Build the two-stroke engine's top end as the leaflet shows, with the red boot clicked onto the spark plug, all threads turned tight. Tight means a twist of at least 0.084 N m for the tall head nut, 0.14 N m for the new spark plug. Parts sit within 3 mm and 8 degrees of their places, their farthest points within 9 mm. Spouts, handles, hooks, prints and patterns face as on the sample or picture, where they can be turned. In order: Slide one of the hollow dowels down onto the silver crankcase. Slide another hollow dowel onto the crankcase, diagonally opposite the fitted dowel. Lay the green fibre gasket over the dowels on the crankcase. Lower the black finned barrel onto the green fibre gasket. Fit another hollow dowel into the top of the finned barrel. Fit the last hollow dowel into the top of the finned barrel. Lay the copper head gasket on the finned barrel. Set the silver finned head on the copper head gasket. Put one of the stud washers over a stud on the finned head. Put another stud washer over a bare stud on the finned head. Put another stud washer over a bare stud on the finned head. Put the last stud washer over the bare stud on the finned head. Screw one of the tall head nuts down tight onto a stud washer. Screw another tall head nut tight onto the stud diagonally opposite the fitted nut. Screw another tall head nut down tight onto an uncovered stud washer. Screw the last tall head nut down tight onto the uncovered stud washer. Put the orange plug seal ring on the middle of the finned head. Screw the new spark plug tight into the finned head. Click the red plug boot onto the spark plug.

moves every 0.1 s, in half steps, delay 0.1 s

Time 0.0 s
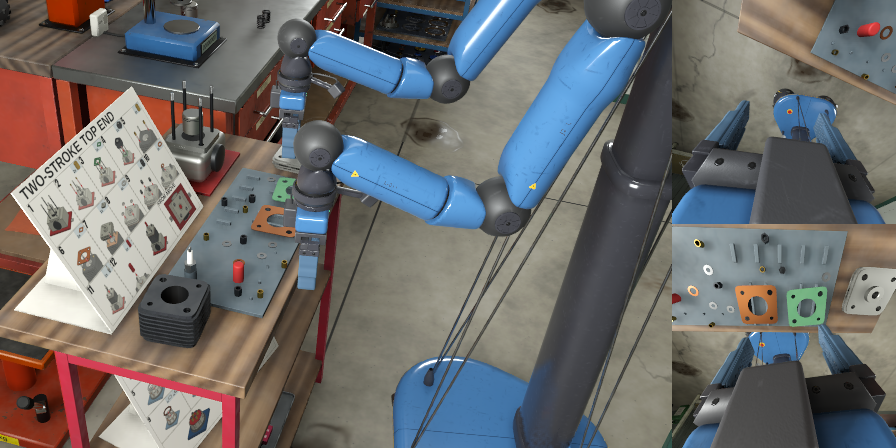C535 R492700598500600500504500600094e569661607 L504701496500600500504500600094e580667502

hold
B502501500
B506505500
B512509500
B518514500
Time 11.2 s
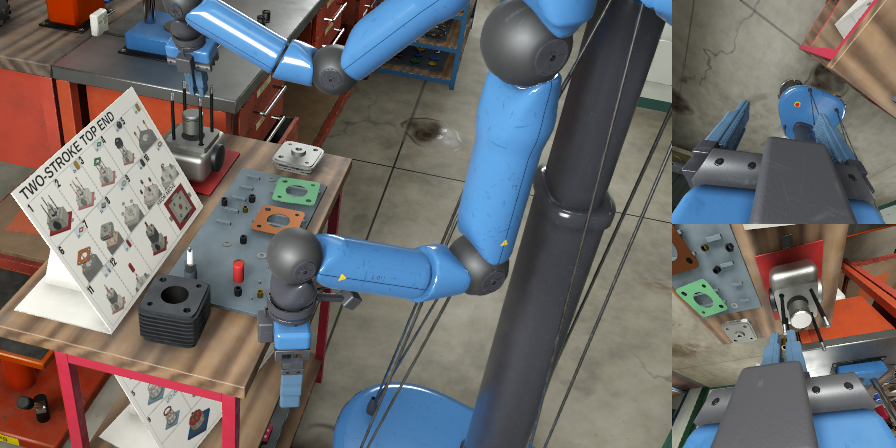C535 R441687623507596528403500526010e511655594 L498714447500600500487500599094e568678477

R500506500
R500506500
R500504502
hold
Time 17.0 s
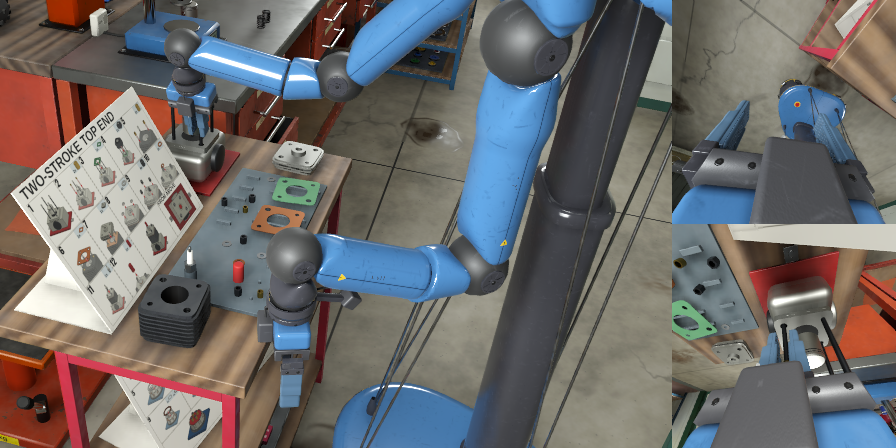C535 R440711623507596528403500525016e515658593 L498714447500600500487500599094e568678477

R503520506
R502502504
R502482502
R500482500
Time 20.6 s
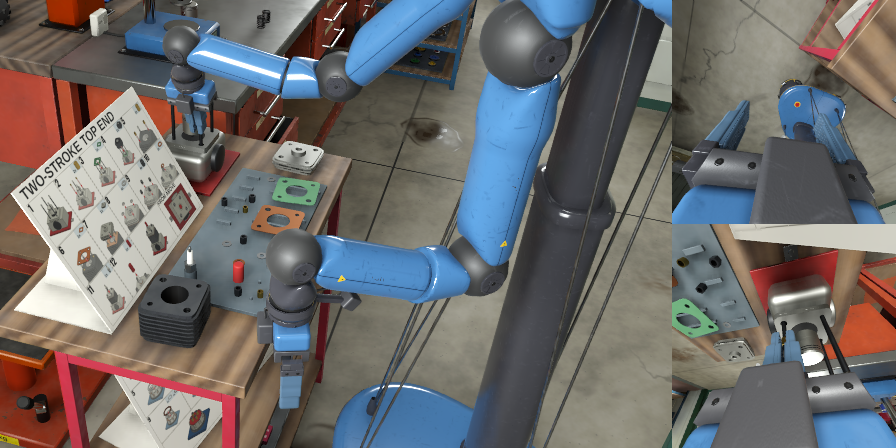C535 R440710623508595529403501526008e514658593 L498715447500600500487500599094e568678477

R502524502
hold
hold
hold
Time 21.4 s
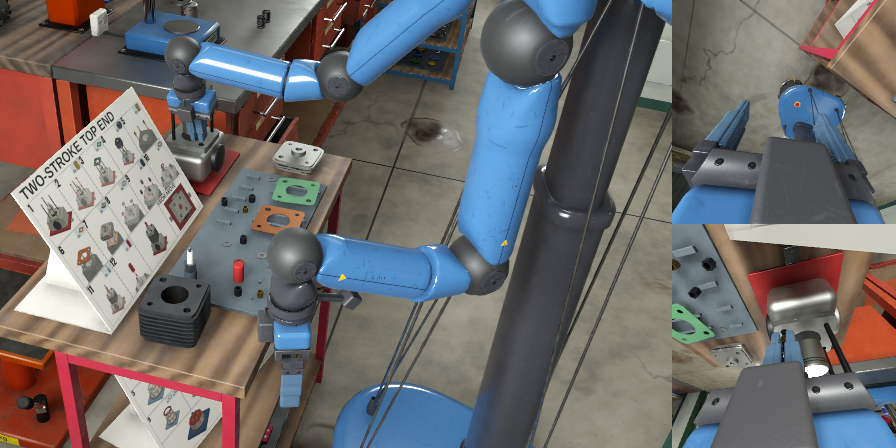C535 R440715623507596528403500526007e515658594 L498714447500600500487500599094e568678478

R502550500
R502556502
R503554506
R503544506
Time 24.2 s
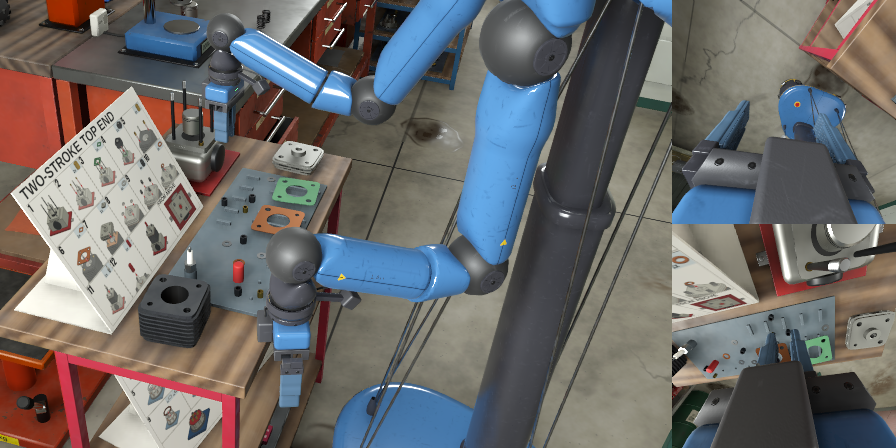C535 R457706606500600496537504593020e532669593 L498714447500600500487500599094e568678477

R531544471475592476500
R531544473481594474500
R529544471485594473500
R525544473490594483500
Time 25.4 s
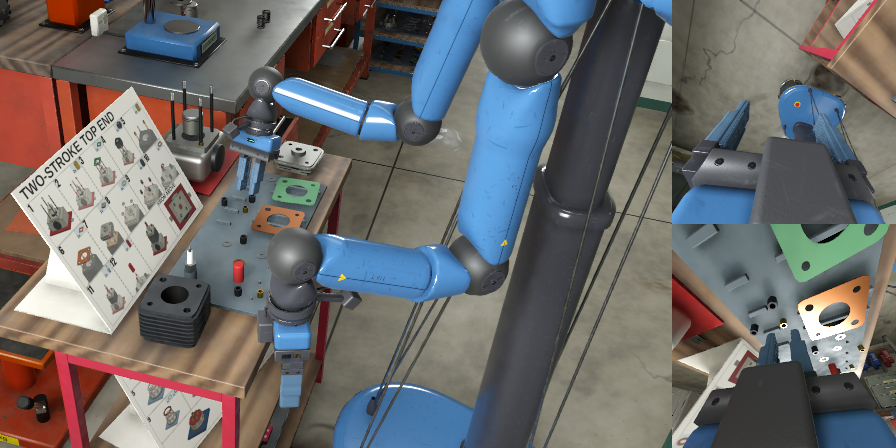C535 R470729593487596474589500455020e555676589 L498714447500600500487500599094e568678477

hold
hold
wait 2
R500514500
R502528500
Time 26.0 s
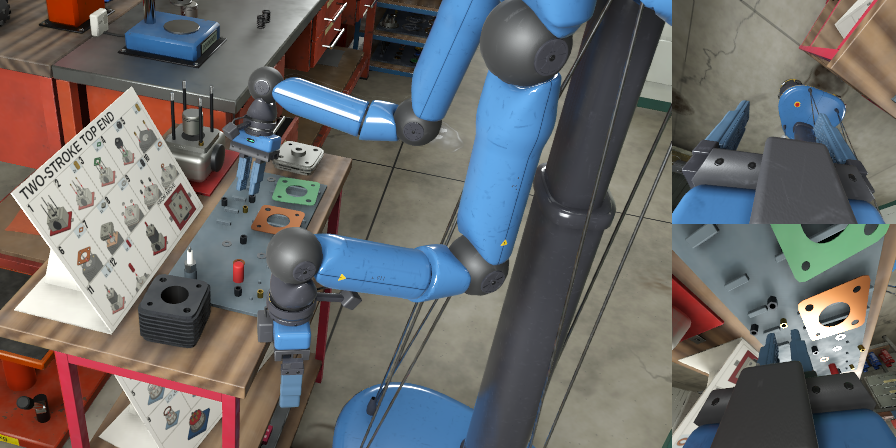C535 R470729593487596474589500455020e555676589 L498714447500600500487500599094e568678478

R502538502
R502544502
R502536500
R500522500
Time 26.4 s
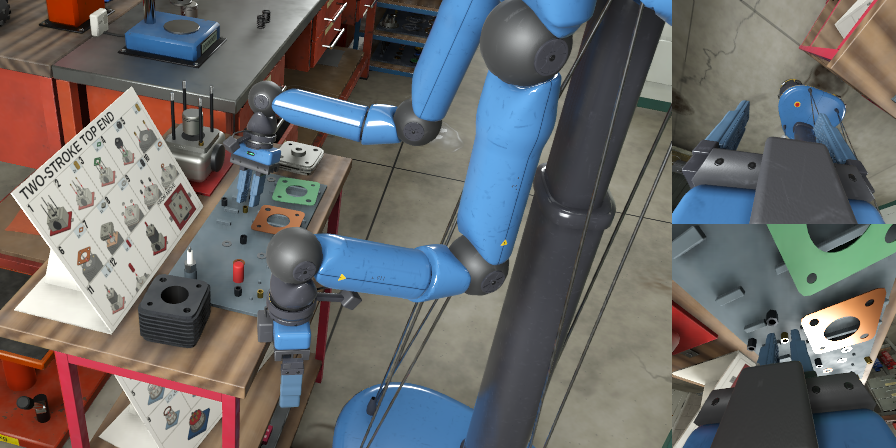C535 R470738593487596474590500455020e555677589 L498714447500600500487500599094e568678478

R500510500
hold
hold
R500498500500500500479
hold
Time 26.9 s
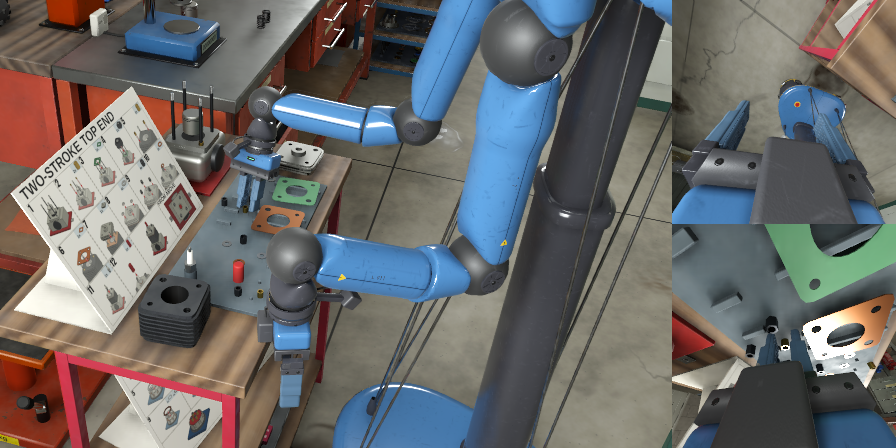C535 R470740593487596474590500455020e555677589 L498714447500600500487500599094e568678478

hold
R500500500
hold
hold
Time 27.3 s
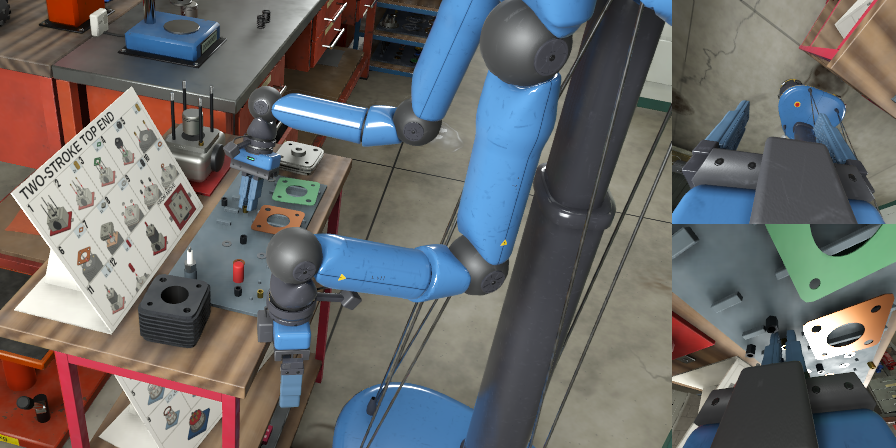C535 R470740593487596474590500455010e555676589 L498714447500600500487500599094e568678478

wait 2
R498484502
R495464509
R482442524
R470426539
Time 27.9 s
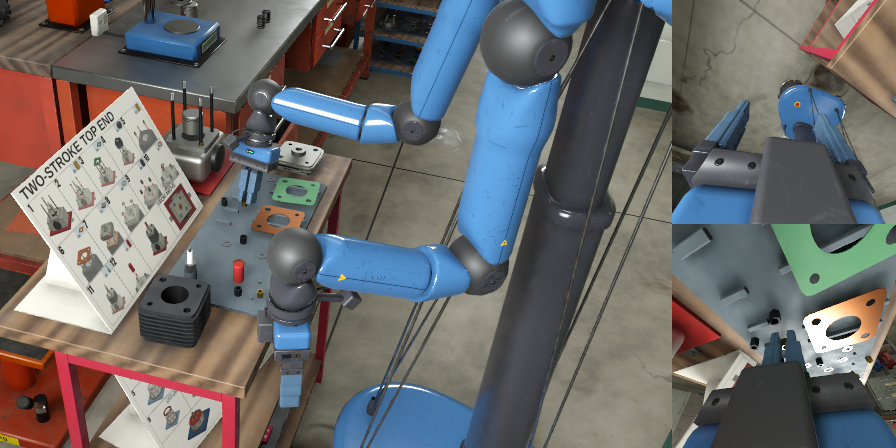C535 R469734595487596474589500455010e554676589 L498714447500600500487500599094e568678478

R465416546500500500500
R463412550
R461410552
R461410552
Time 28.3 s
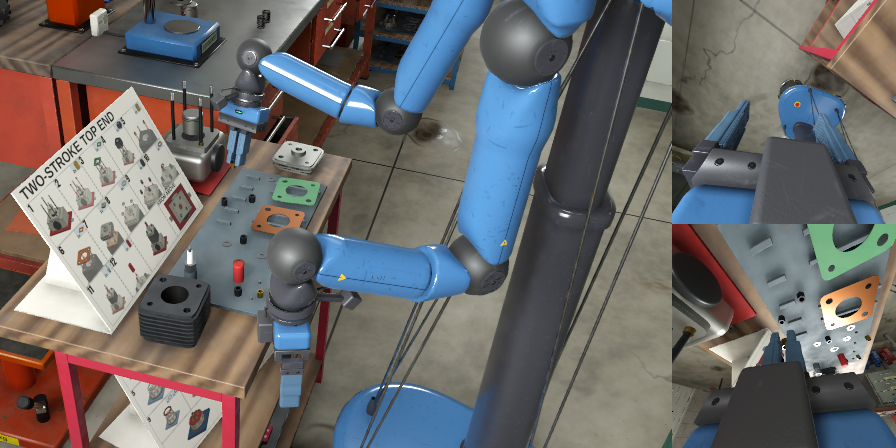C535 R461716605487596474589500455010e545674593 L498714447500600500487500599094e568678478

R461408550502500502500
R461410550503500506500
R457410553506500515500
R455408553510500521500
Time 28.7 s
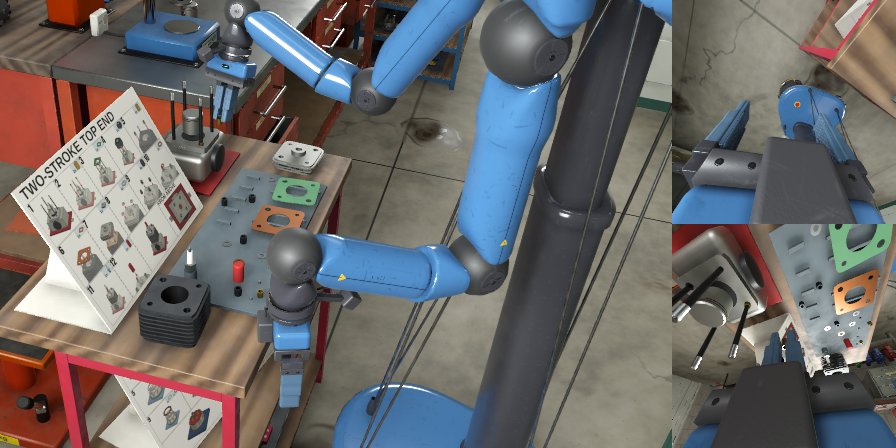C535 R452696617483595475589504455010e532668601 L498714447500600500487500599094e568678478

R457410553512500523500
R456412555510500521500
R452424563507500513500
R447438570504500504500
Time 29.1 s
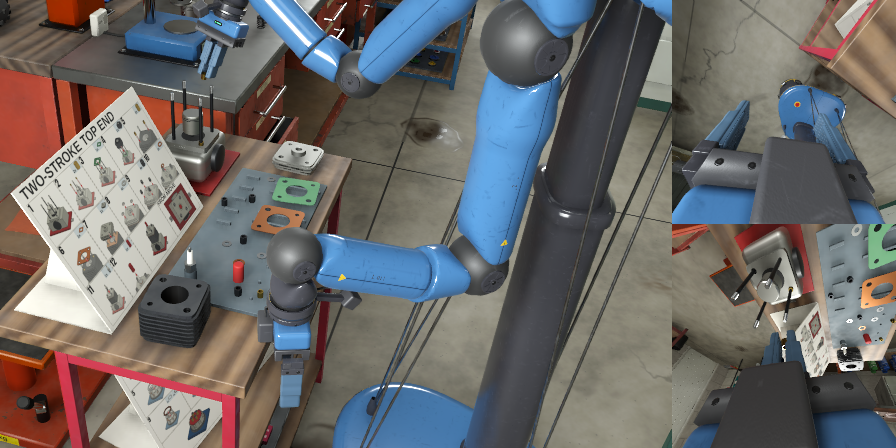C535 R443676629468593483587521456010e525662607 L498714447500600500487500599094e568678478

R449464570497500488500
R455488565490500477500
R463498552487500475500
R476498537488502479500
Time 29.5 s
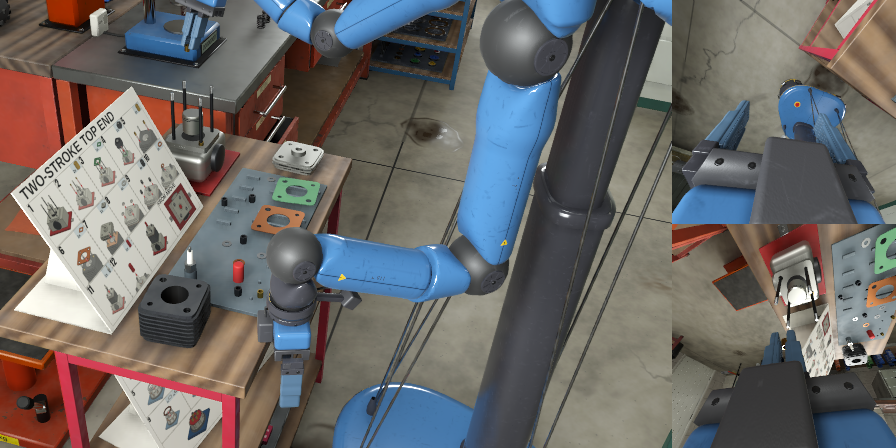C535 R432670643479595478589510456010e511646618 L498714447500600500487500599094e568678478

R490498519493502487500
hold
hold
R500500498500500500500
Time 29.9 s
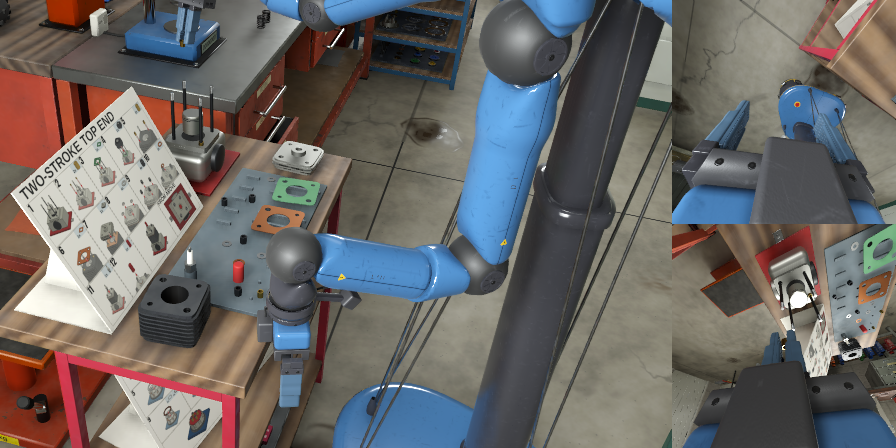C535 R430669647487596474589500455010e504634624 L498714447500600500487500599094e568678478

R500500500
hold
R500506500e500506500 L500506500e500506500
R500520500e500520500 L500520500e500520500
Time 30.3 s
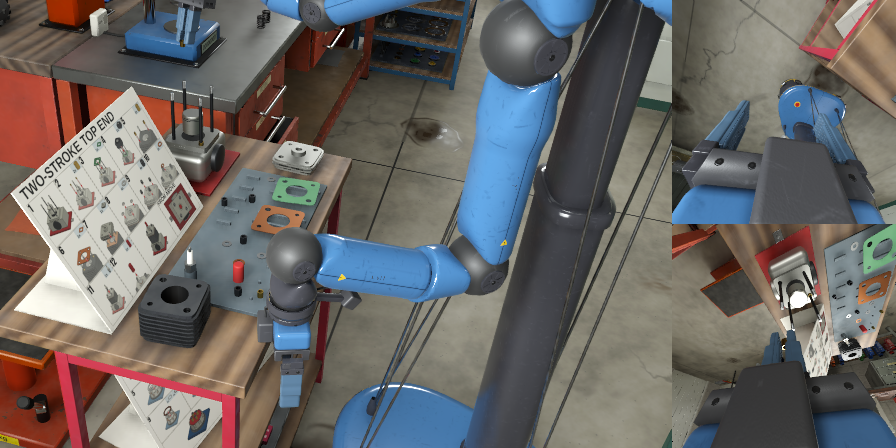C535 R430670647487596474589500455010e504634624 L498715447500600500487500599094e568678477

R500536500e500534500 L502536500e502534500
R500546500e500542500 L500546500e502540502
R500548500e502544498 L500548500e502540502
R500542500e500542500 L500542500e502540500
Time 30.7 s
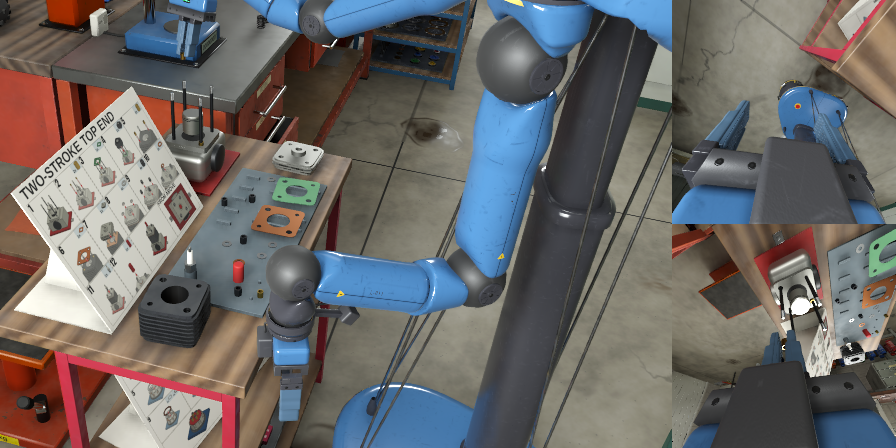C535 R430678647487596474589500455010e504641624 L498723447500600500487500599094e569684478

R502540500e500540500 L500540500e500540500
R502536500e500540500 L500536500e500540500
R502530500e498538500 L500528500e498540498
R500514500e496524500 L500514500e498530498
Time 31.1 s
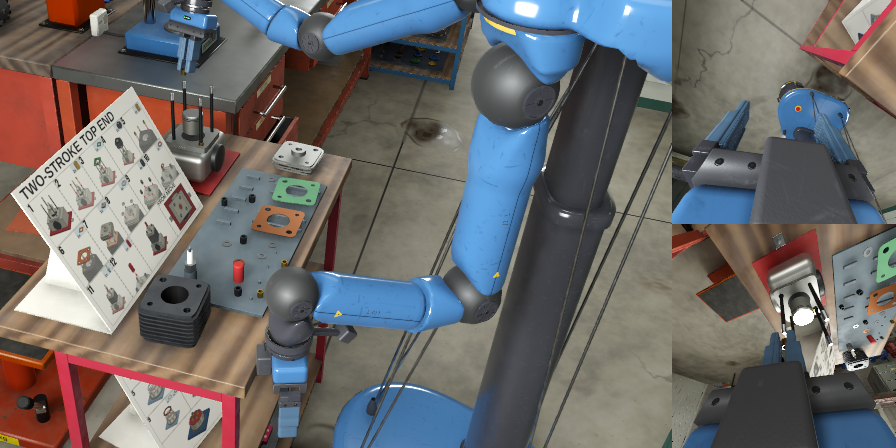C535 R430687647487596474589500455010e504650623 L498732447500600500487500599094e569693478

hold
hold
hold
hold
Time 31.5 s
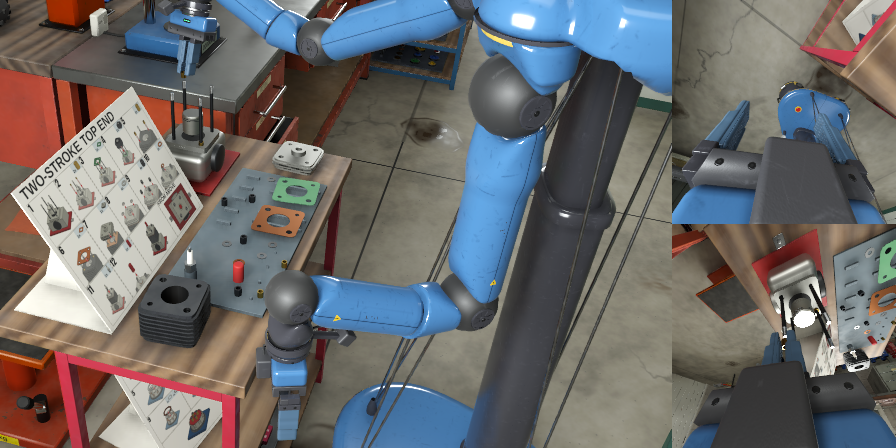C535 R429688647487596474589500455010e504653624 L498733447500600500487500599094e568697477

R502506498
R502512498
R500514500
R500514500
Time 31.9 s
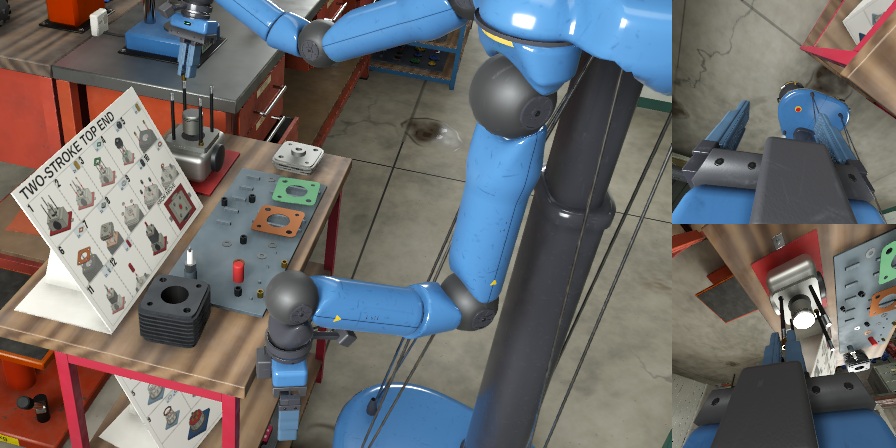C535 R430690647487596474589500455010e504654623 L498733447500600500487500599094e568697478

R502516500
R502520500
R502526500
R502530500
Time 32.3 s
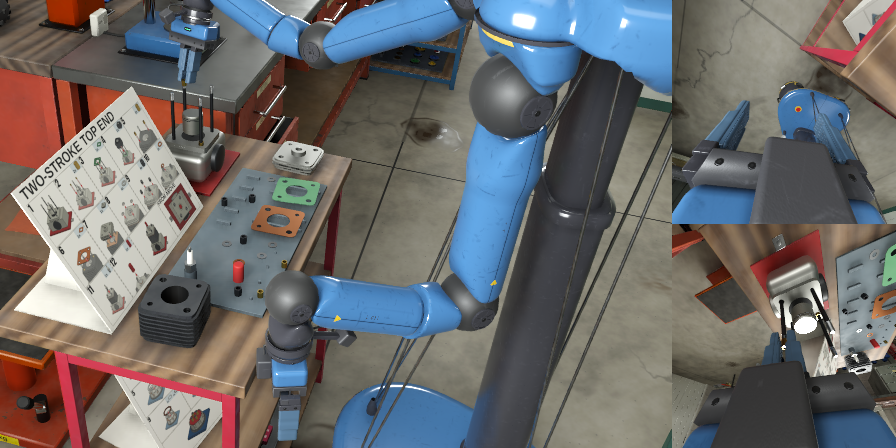C535 R430693647486596474589500455010e505655623 L498733447500600500487500599094e568697478

R502526500
R502528500
R500516500
R502506500
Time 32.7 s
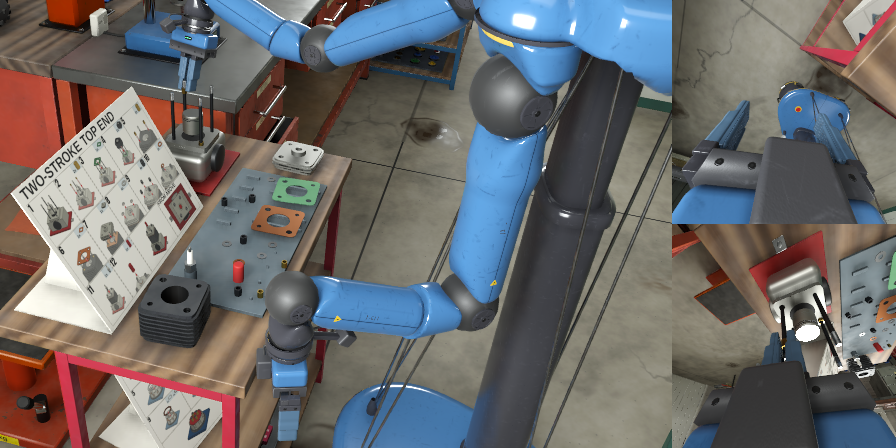C535 R430698647486595474589500455010e506656623 L498733447500600500487500599094e568697477

hold
hold
R500500500500500500500
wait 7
R500500500500500500510
R500500500500500500506
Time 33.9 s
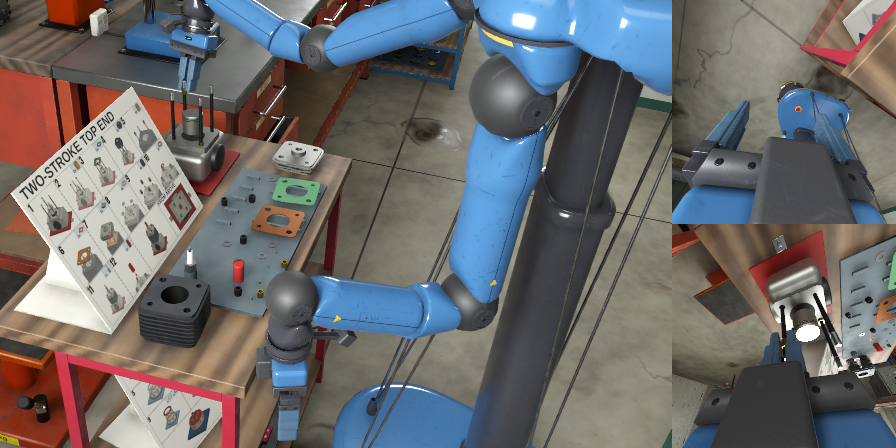C535 R430698647486595474589501455010e506656623 L498733447500600500487500599094e568697477

hold
hold
hold
R500496500
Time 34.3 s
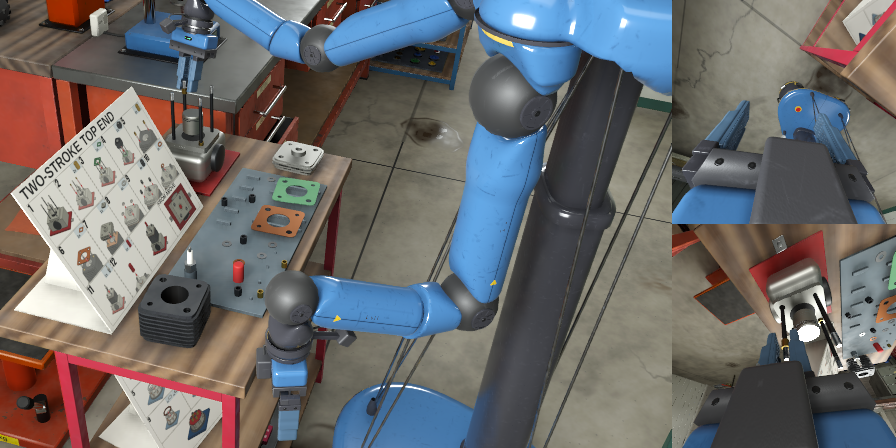C535 R430698647486595474589501455016e506656623 L498733447500600500487500599094e568697478

R502490500500500498500
R502486500
R500486500
R500488500
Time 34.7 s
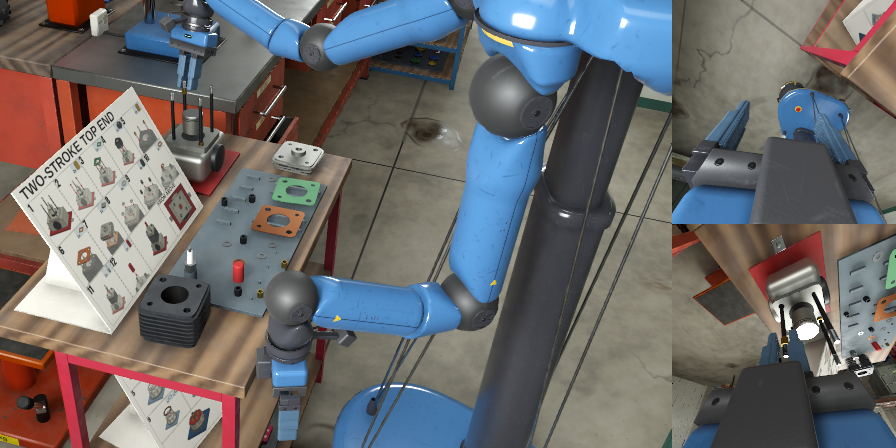C535 R430696647487596474589500455016e505655623 L498733447500600500487500599094e568697478

hold
hold
R500500500502500500492
hold
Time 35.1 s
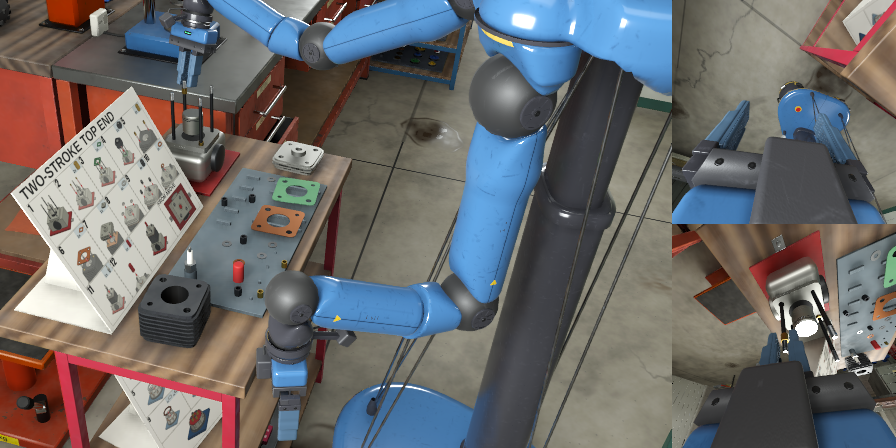C535 R430695647487596474589500455016e505655623 L498733447500600500487500599094e568697478

R500500500
hold
hold
hold
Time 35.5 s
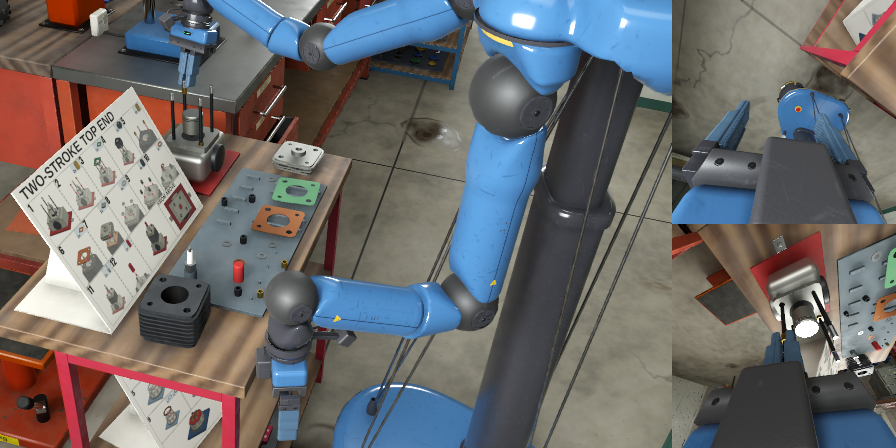C535 R430695647487596474589500455007e505655623 L498733447500600500487500599094e568697478

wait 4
R502500500
hold
hold
R502512500
R502526500
R502544500
R502556500
R502566498
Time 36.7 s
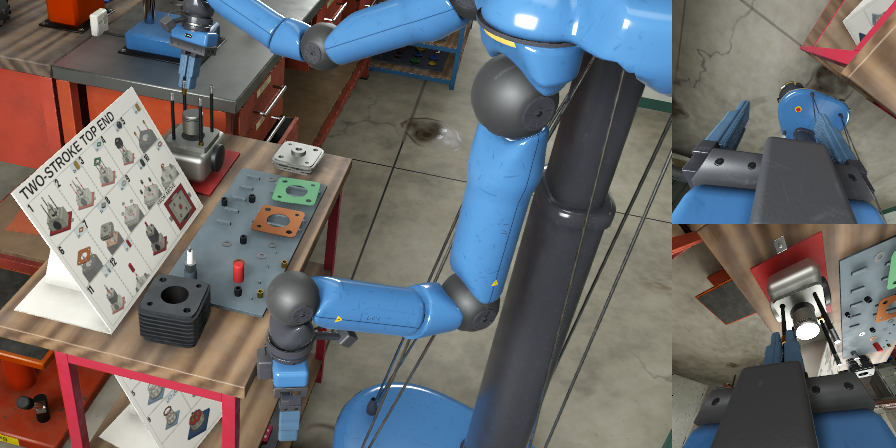C535 R430697647486596474589501455007e505655623 L499733447500600500487500599094e568697478

R502572496
R501572494
R501570494500498496500
R501558494
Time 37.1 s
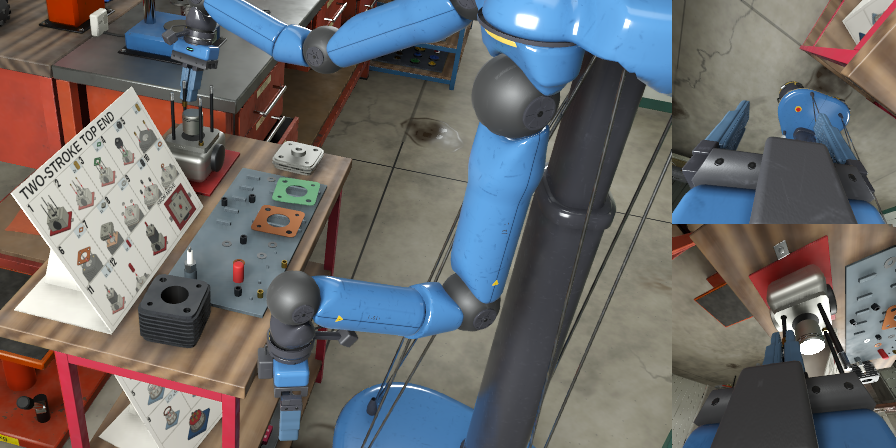C535 R430706648485596474589501455008e507657623 L499733447500600500487500599094e568697478

R502540496
R502522498
hold
hold
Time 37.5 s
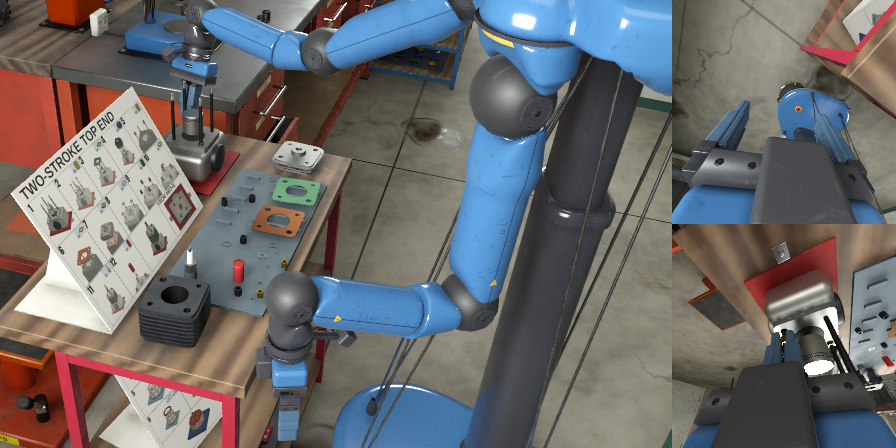C535 R430714647487596474589500455007e506657622 L498733447500600500487500599094e568697477

R502520498
R502530500
R502538500
R504550500
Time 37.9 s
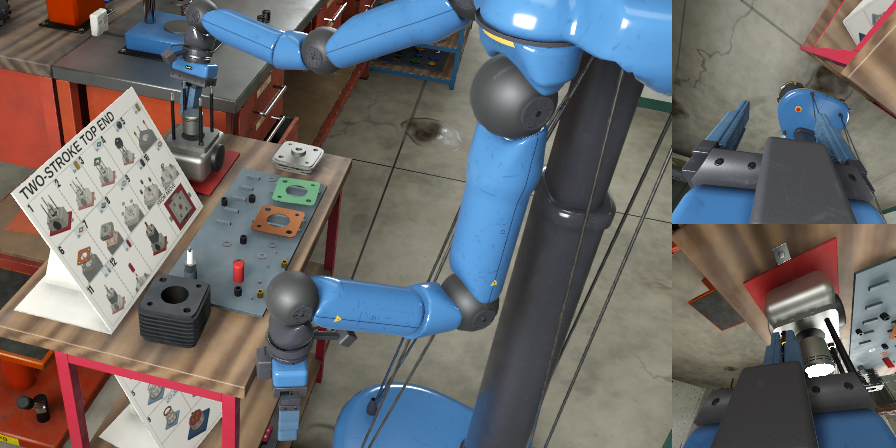C535 R430715647486596474590500456007e506657622 L498733447500600500487500599094e568697477

R502556498
R502556496
R501542494
R502542496
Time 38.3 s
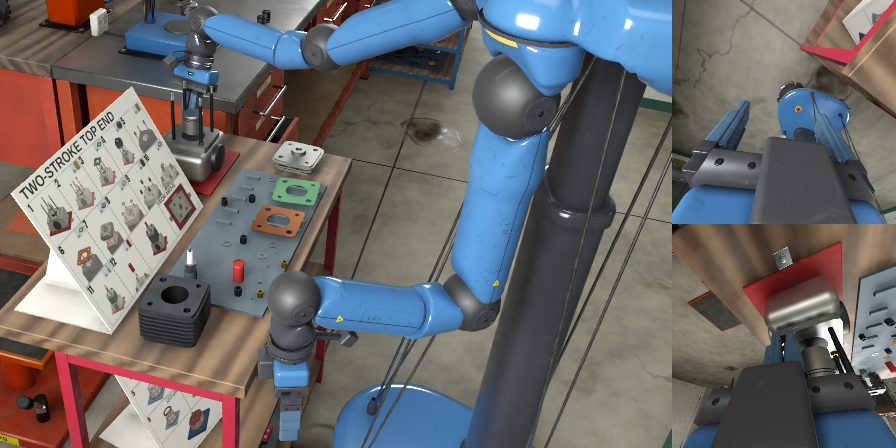C535 R430719648485595474590501456008e506656623 L499733447500600500487500599094e568697478

hold
hold
R501526494502500496510
R501512494
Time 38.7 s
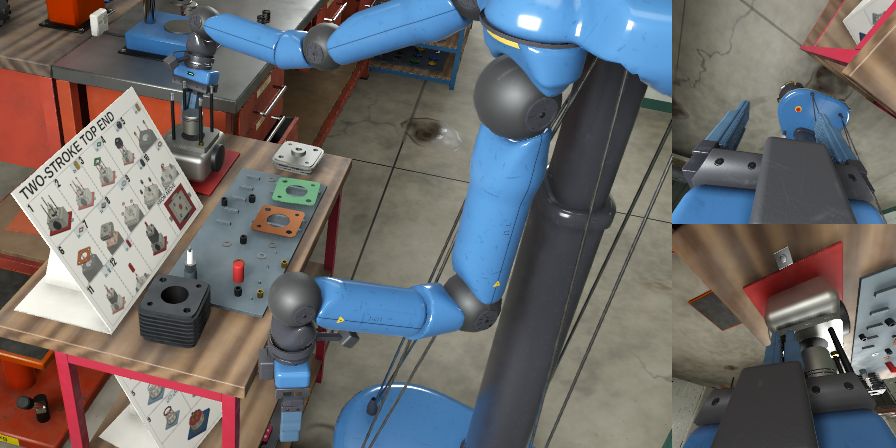C535 R430719648485595473590502456008e506656623 L499733446500600500487500599094e568697478

R501498494
R501486494
R500484496
hold
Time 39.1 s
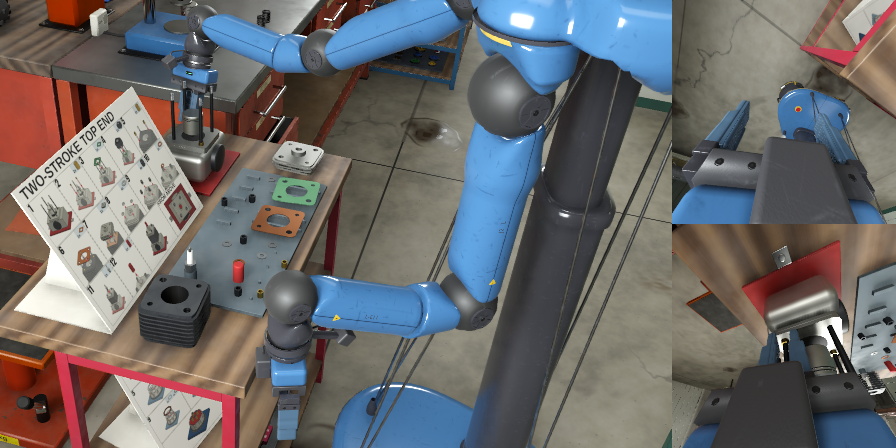C535 R430718647487596474590500456018e507658622 L498733447500600500487500599094e568697478

R502496500
hold
hold
hold
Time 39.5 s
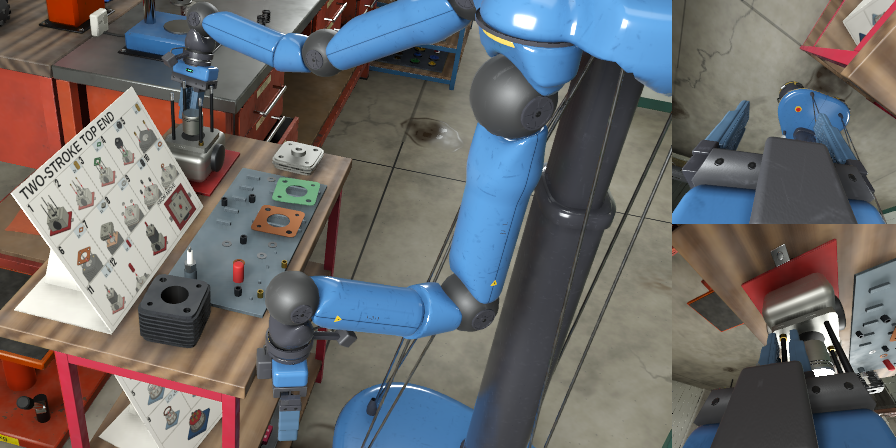C535 R430717647487596474590500456018e507658622 L498733447500600500487500599094e568697477

hold
hold
R500496500 L500496500
R500484500e498482500 L500486500e500484500
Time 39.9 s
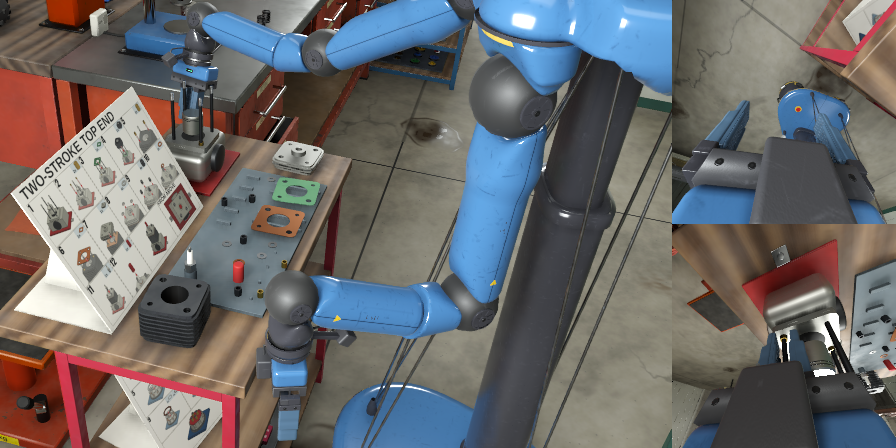C535 R430717647487596474590500456018e507658622 L498733447500600500487500599094e568697477

R500470500e498466500 L500470500e502468500
R500456500e500458500 L502456500e500458500
R502448500e500458500 L502448500e498458498
R502448500e500458500 L500450500e498458498
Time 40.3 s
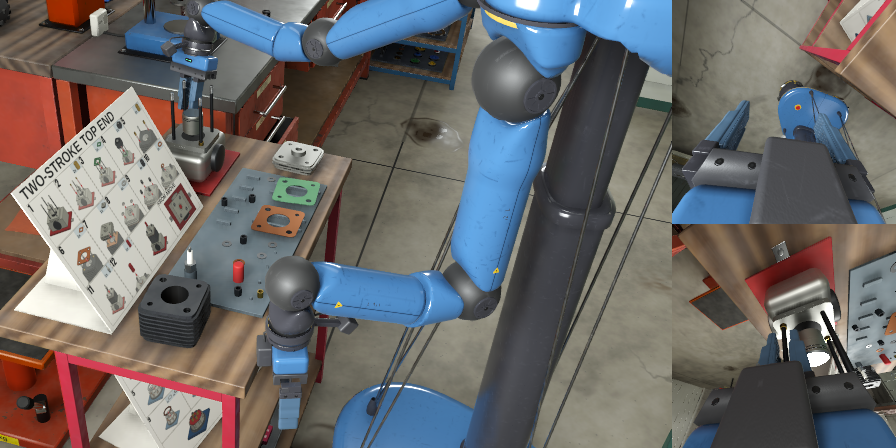C535 R430709647487596474590500456018e507652622 L498725447500600500487500599094e568691477

R502456500e500458500 L500456500e500458500
R500460500e500456500 L500460500e500458500
R500458500e498456500 L500458500e500458500
R500458500e500458500 L500458500e500458500
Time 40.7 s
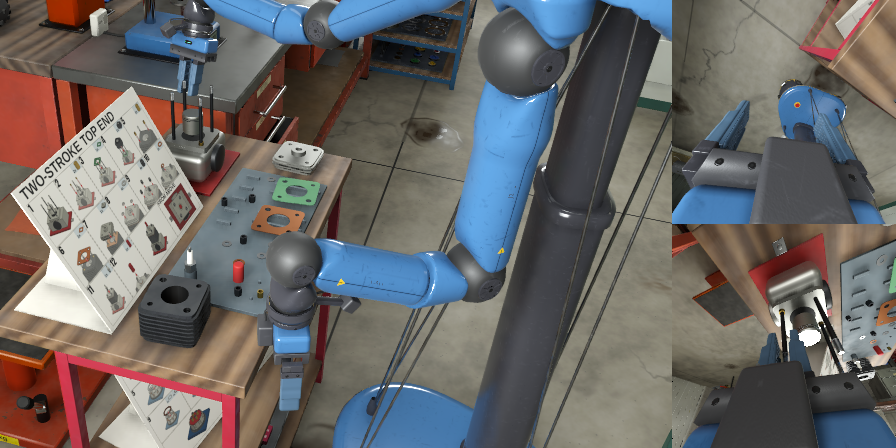C535 R430699647487596474590500456018e507643622 L498715447500600500487500599094e568682477

R500466500e500458500 L500466500e502458502
R502482498e498466500 L502480500e504468502
L502494500
R500500500
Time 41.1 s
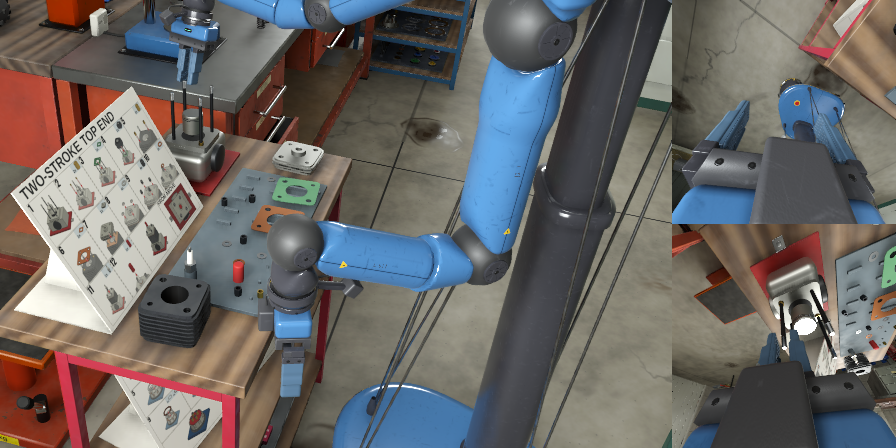C535 R430693647487596474590500456018e507634622 L498709447500600500487500599094e568673477

hold
hold
hold
R500482500500500500534
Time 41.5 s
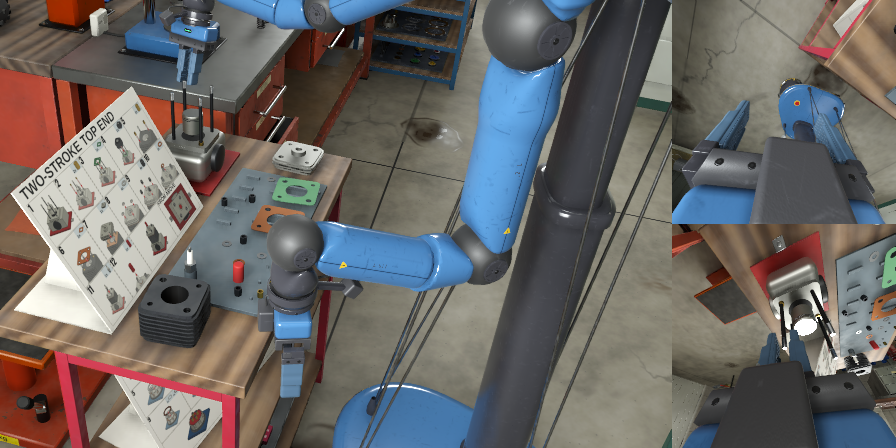C535 R430693647487596474590500456018e507634622 L498709447500600500487500599094e569673478

R506468497500496500500
R529466487504476498500
R556474476508456497500
R567486471513450505500
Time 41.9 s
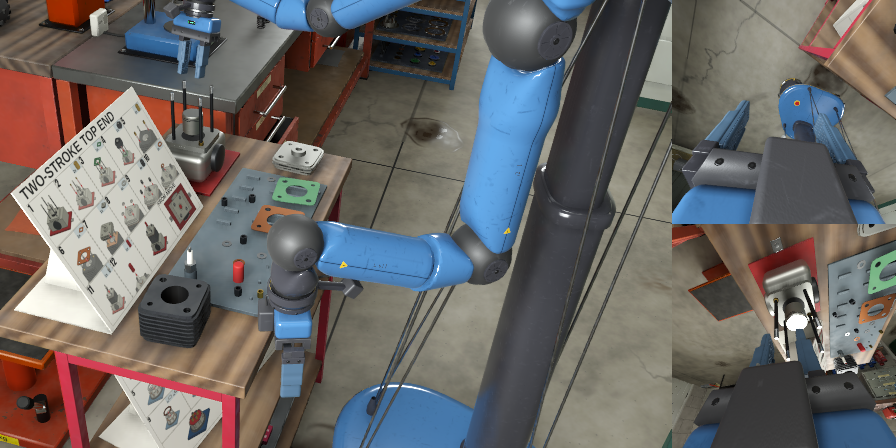C535 R434687645491596475594500467040e508636621 L498709447500600500487500599094e569673478

R571496470518450514500
R577506466522448518500
R585516463528444519500
R587530463528438515500
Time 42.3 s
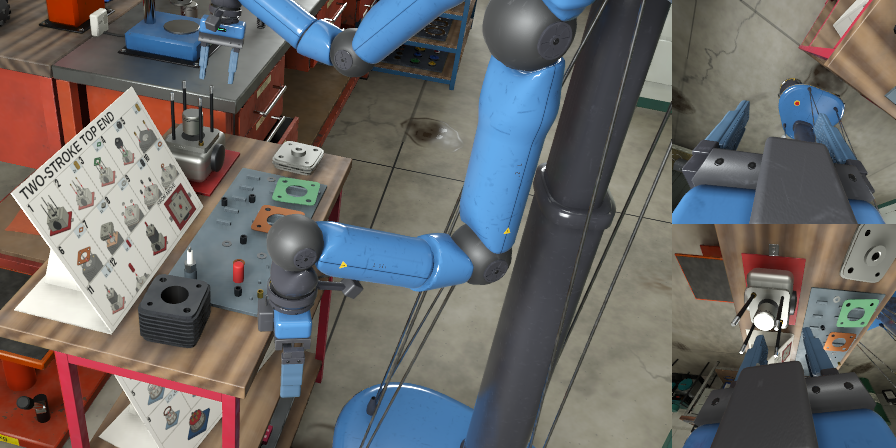C535 R450687639488598486599513506052e521653612 L498709447500600500487500599094e568673478

R585546465523436504500
R579562466515438492500
R575572468510438485500
R573574470506440481500
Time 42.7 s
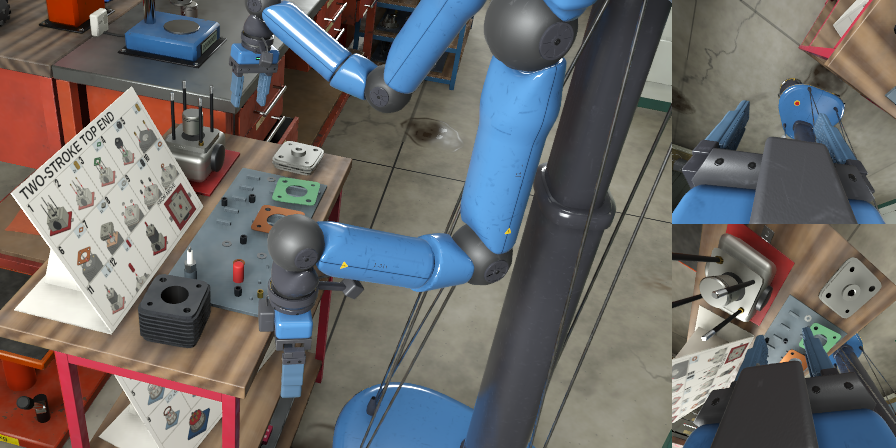C535 R468698631491599496585510552052e539666601 L498709447500600500487500599094e568673478

R573574468500440478500
R571572468498440484500
R569572471502438496500
R565570471504440504500
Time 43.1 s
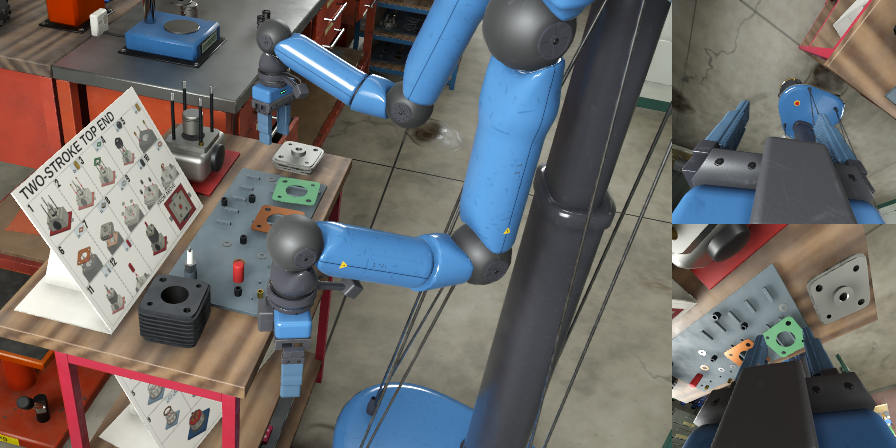C535 R484715624505600496553501585052e550670594 L498709447500600500487500599094e569673478

R559564472505446508500
R548552477503454508500
R535538484500468504500
R519522492500482502500
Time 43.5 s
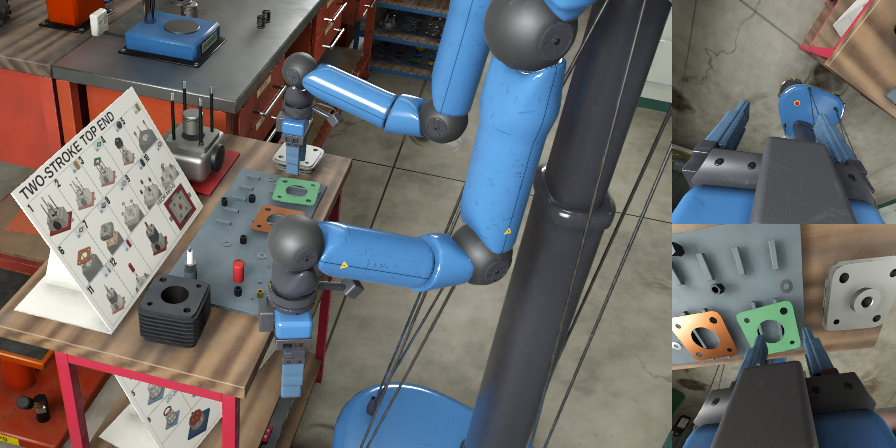C535 R496728619501600500517500599052e567673586 L499709447500600500487500599094e569673478

R506508497500492502500
hold
hold
hold
hold
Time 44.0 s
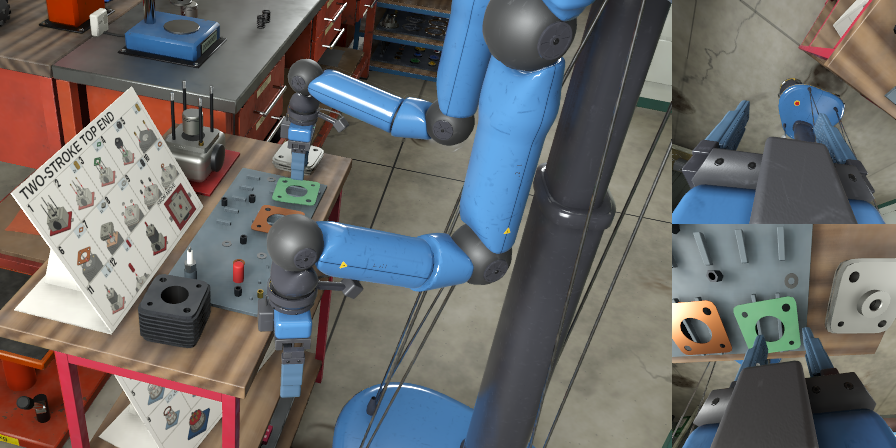C535 R497729618500600500511500599052e570673585 L498709447500600500487500599094e569673478

hold
hold
R500512500
R502526500500502500500
R502536500
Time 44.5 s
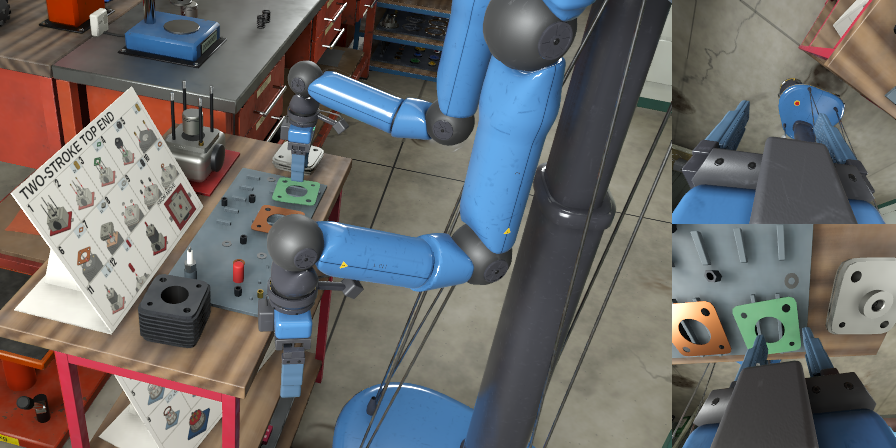C535 R497731618500600500512500599052e570673585 L498709447500600500487500599094e569673478

R502540502500502500500
R500532502500502500500
R500520500
R500510500
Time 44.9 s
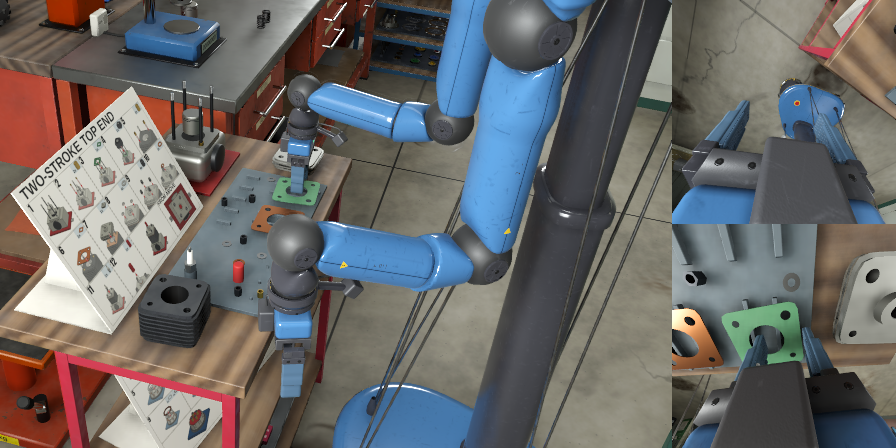C535 R497739618500600500513500599052e570673585 L498709447500600500487500599094e569673478

hold
hold
R500498500500500500460
R500498500500500500460
R498500500500500500460
